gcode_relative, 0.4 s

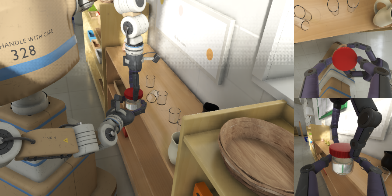R 350 157 139, -12 99 -5, 99 12 0, 51, tips 0 -34 145, 0 34 147. L 346 165 174, 0 0 -100, 61 -79 0, 58, tips 0 43 145, 0 -32 146. Camera 734 -549 655, -36 77 -53, 89 45 4

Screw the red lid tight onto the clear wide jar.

T1 G91 G1 X0.0 Y0.0 Z0.0 A0.0 B0.0 C0.0 S36.2
T2 G91 G1 X4.0 Y1.2 Z-0.6 A0.0 B0.2 C-45.4 S43.5
